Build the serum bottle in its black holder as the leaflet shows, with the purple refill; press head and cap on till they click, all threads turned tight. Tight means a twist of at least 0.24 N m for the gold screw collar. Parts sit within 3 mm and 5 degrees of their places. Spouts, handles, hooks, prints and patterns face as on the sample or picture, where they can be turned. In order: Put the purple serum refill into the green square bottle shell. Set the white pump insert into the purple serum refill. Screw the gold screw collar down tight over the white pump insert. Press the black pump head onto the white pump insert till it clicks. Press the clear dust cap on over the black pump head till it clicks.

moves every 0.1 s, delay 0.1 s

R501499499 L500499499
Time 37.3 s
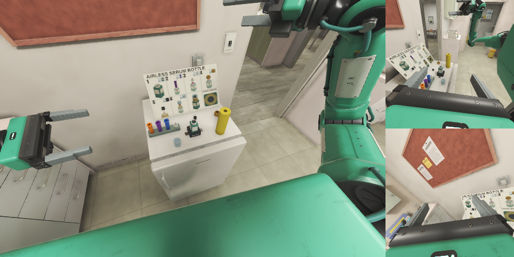C550 R524514347421514560559542569110e623580321 L433564302587519545543512411110e349605208

B495499500
B484495500
B468491500
B455487500
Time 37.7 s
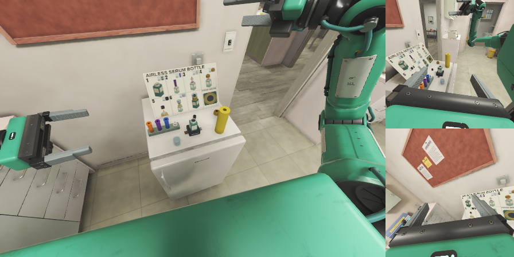C550 R524515347421514559559542569110e623580320 L434564301587519545543512411110e349605208

B447485499
B446484499
B451486499
B462489500
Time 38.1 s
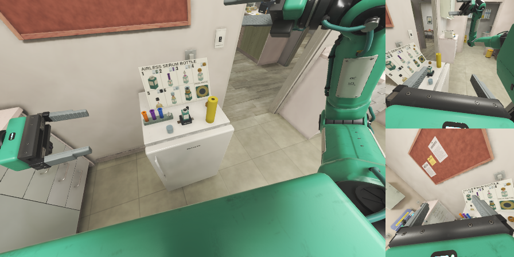C550 R524514347421513560559542569110e621580324 L433563302587519545543513411110e348605211

B477493500
hold
hold
hold
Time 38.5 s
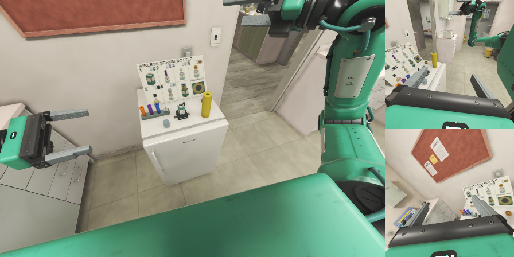C550 R524514348421514560559542569110e622581321 L433564302587519545543512411110e349605209

hold
hold
hold
R500500499
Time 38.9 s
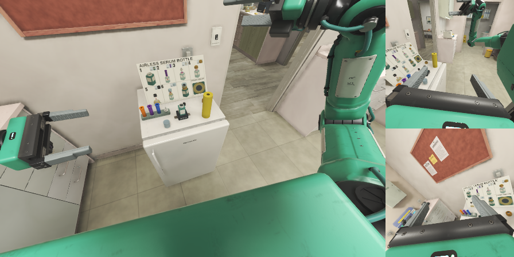C550 R524514347421514560559542569110e623580321 L433564302587519545543512411110e349605208

hold
hold
hold
R495504501500499498500
R488511504500497496492
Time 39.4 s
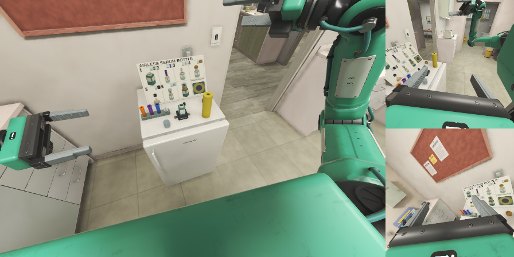C550 R524514347421514560559542569110e623580320 L433564302587519545543512411110e349605208

R478522509500495493500
R471530513500494491494
R466535514500492489500
R463537515500491488494
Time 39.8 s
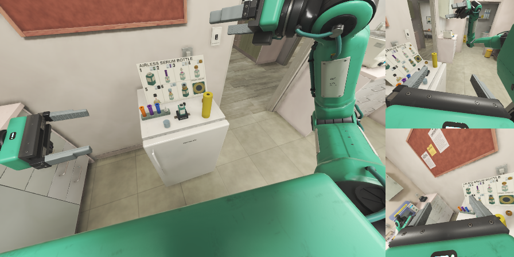C550 R515523351419521554558537572096e618583324 L433564302587519545543512411110e349605208

R462539516500491488500
R462539516500492488493
R463539516500492488500
R464538516500492488494
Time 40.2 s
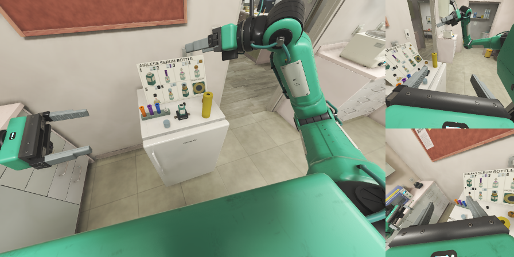C550 R499539359418536544554527579083e608586329 L433564302587519545543512411110e349605208

R464538516501491488500
R464537516501491488494
R464538516500491488500
R465538516500492488493
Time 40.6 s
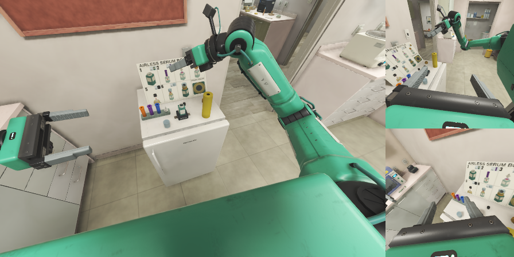C550 R484555366420550534547518586071e596588335 L433564302587519545543512411110e349605208

R465538516500492487500
R465537516500492487494
R465537517500492488500
R466537517501492488494
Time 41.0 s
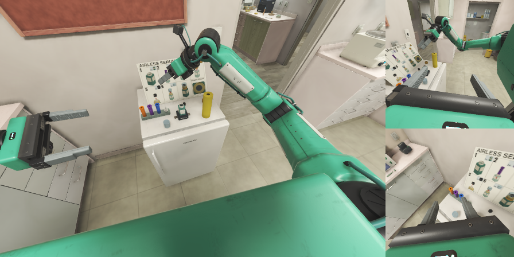C550 R468571374427564524539511591058e582588340 L433564302587519545543512411110e350605208

R467537517501492488500
R467537517500492488495
R468538517500492488500
R469539516501491488494
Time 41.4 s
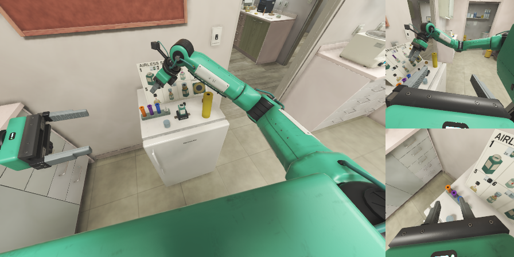C550 R453587381437577515529505596047e566586343 L433564301587519545543512411110e350605208

R474540514501491488500
R480538511500493489500
R490530506500495492500
R497521502501496495500
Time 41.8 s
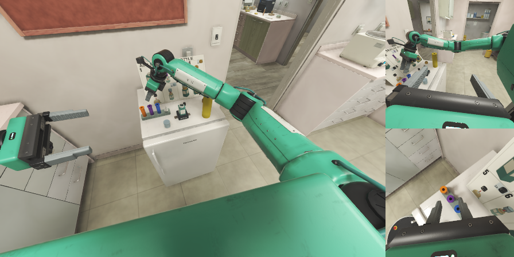C550 R442605387450586508517501599041e549583344 L434564301587519545543512411110e350605208

R501510500
R501503499500500499500
hold
hold
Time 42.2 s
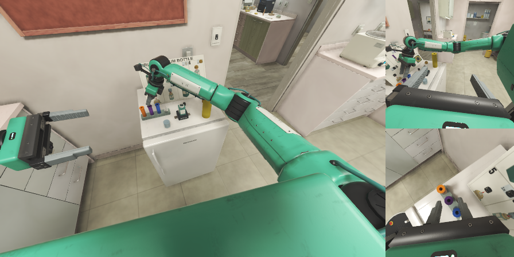C550 R441611388454589506513500599041e546584343 L434564301587519545543512411110e350605208

hold
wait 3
R502497499
hold
R502498499
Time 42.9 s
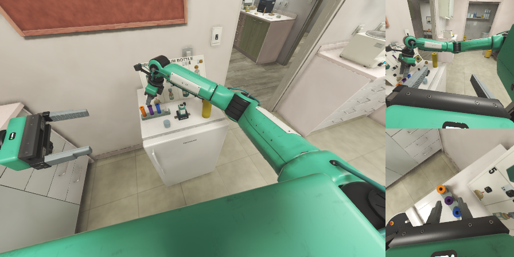C550 R441611388455589506514500599041e546584343 L434564301587519545543512411110e350605208

hold
hold
R496504498500499501500
R492510497
R493515497
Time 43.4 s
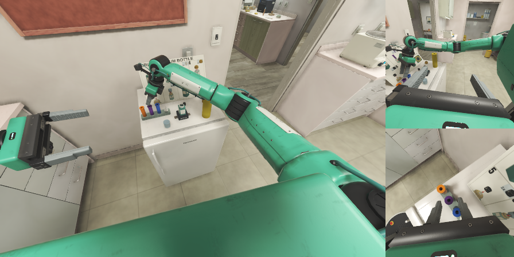C550 R440611388454589506513500599041e546584343 L434564301587519545543512411110e350605208

R497515498501500501500
R500510498
R501503499
hold
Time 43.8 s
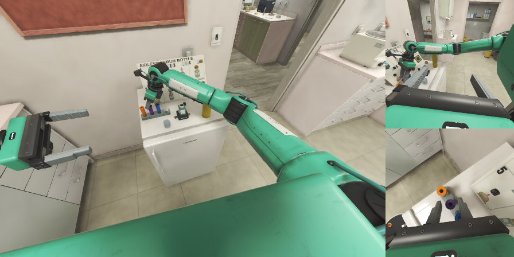C550 R438617387453588506513500599041e545587342 L434564301587519545543512411110e350605208

R501499499500500500494
hold
R501500499
hold
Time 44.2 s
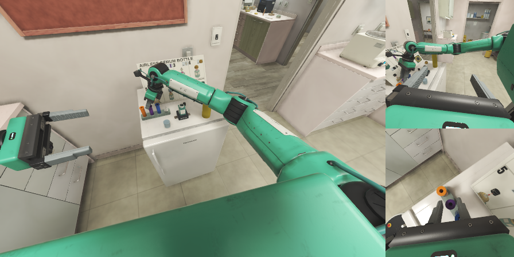C550 R438617387453588506513500599035e545587342 L434564301587519545543512411110e350605208

R501499500500500500486
hold
hold
hold
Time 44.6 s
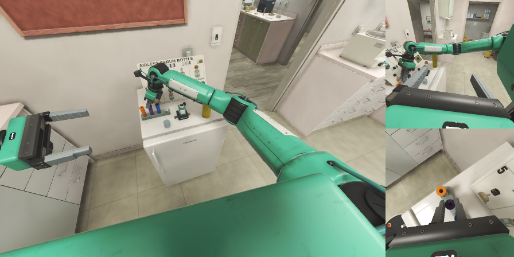C550 R438617387453588506513500599024e545587342 L434564301587519545543512411110e350605208

R501492499
R501484499
R501471500500504500500
R502461500500508500500
R503454500500513500500e498481504
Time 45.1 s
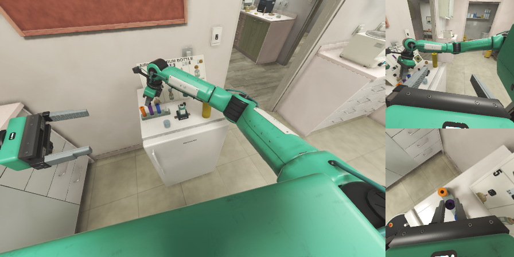C550 R438611387454588507515500599024e544584343 L434564301587519545543512411110e350605208

R506453501500516500500e499481504
R515462500500518500500
R525473499500518500500
R535485497500518500500
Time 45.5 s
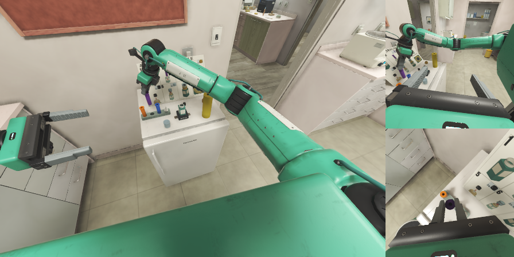C550 R441594388456588517536500593024e546576345 L434564301587519545543512411110e350605208

R541492496500517500500
R546499496500517500500
R550502495499518500500
R552505495499518500500
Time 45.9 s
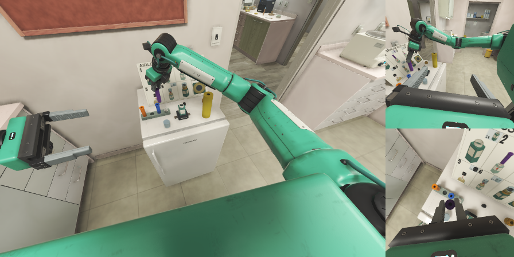C550 R457590387462588528559500581024e560577346 L434564301587519545543512411110e350605208

R552506495500517500500
R548507495500516500500e535512492
R542507495499514500500
R530507497499511500500
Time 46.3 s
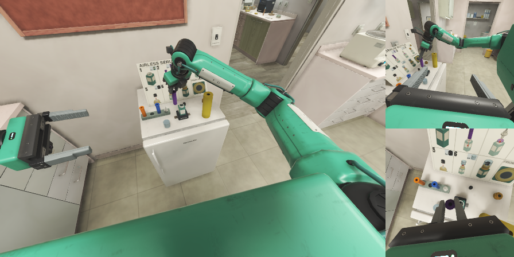C550 R478592385470588536577500564024e577581343 L433564301587519545543512411110e350605208

R517506498500507499500
R507504499500504499500
R503501499
hold
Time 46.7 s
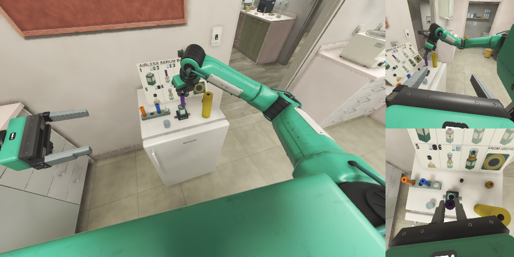C550 R486595384475588539584500554024e582583341 L433564302587519545543512411110e350605208

hold
hold
R498499504
R496500508
R494502511
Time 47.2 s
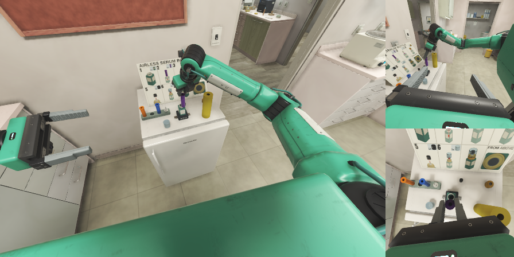C550 R486595385475589539584500554024e582583341 L433564302587519545543512411110e350605208

R494503511501500501500
R496504507
R499506502
R501504499
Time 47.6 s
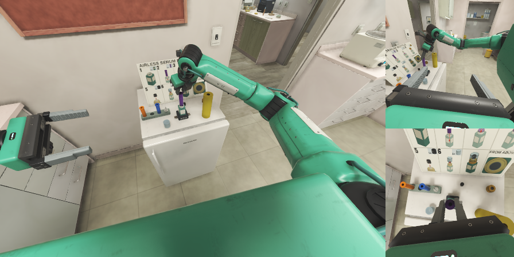C550 R483597389474588539584501554024e580583342 L433564301587519545543512411110e350605208

hold
hold
hold
R501504499
R501511499
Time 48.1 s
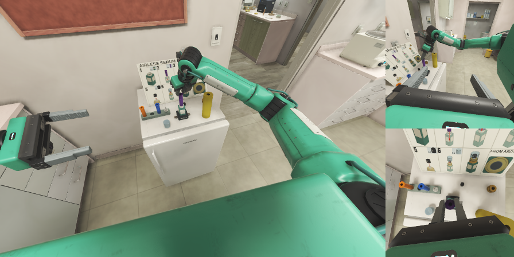C550 R483598389474588540584500554024e580584342 L433564301587519545543512411110e350605208

R501522499
R501528499
R502528499
R501523499
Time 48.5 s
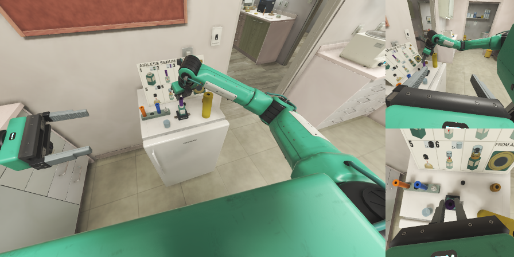C550 R483606389474588540584500554024e581588340 L433564301587519545543512411110e350605208

R501516499
R501512499
R501506499
R501502500500499500512
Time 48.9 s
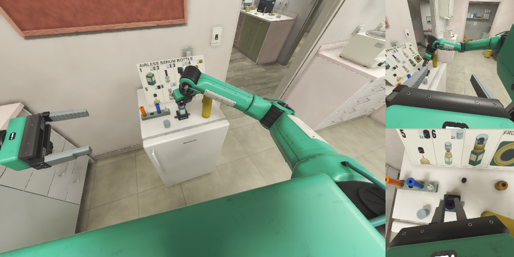C550 R483615389474588540584501554024e582592338 L433564301587519545543512411110e350605208

hold
R501499499500500500500
R501499499
hold
hold
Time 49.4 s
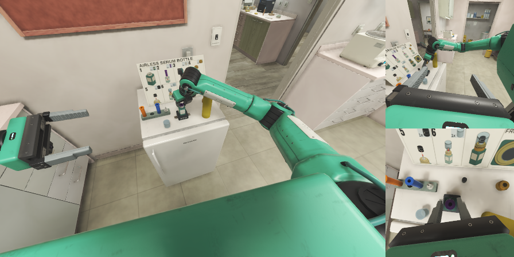C550 R483615389474588539584500554036e582592338 L433564301587519545543512411110e350605208

R501494499500499500500
R499489499500497500497
R491491501501493501500
R482499503501489501500
R475505505501485501500
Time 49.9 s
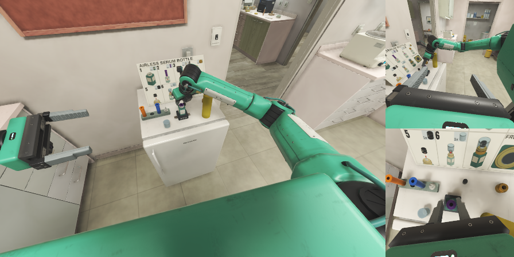C550 R481613389472588538581500558033e581591339 L433564302587519545543512411110e350605208

R471507506501483502500
R469508506501483502500
R471509505502484502496
R474510504502484502500
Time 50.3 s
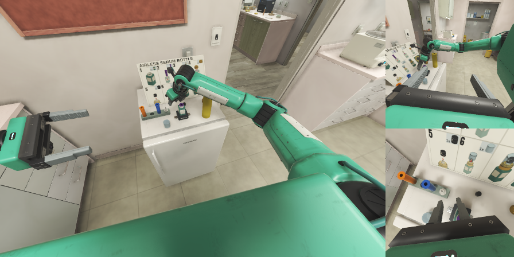C550 R470616392462587532566501575033e574591340 L433564302587519545543512411110e350605208

R479510503501486502500
R488509502501490501500
R495507500501493501500
R499504500
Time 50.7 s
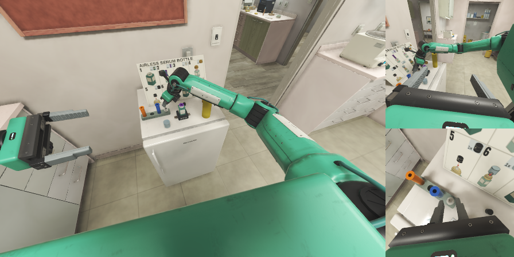C550 R460620394455586525550501587029e567592341 L433564301587519545543512411110e350605208

hold
R501499499
hold
hold
hold
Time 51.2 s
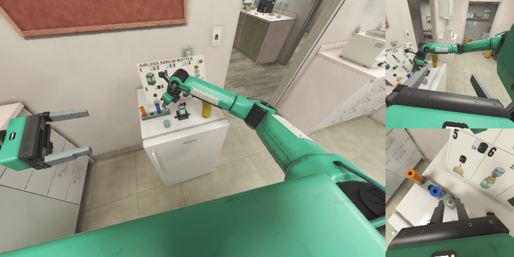C550 R460621394454585524547500588029e567593341 L433564301587519545543512411110e350605208

R499506500
R497514501
R496518502
R496515502
R498509500500499500500
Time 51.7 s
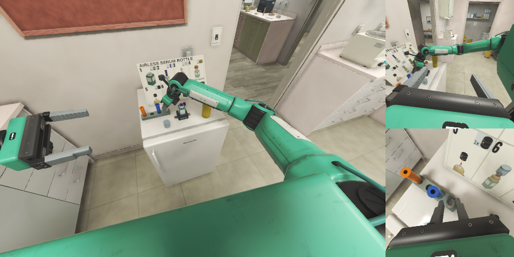C550 R459626395454585524547501588029e566595340 L433564301587519545543512411110e350605208

hold
hold
R501499500500500500493
hold
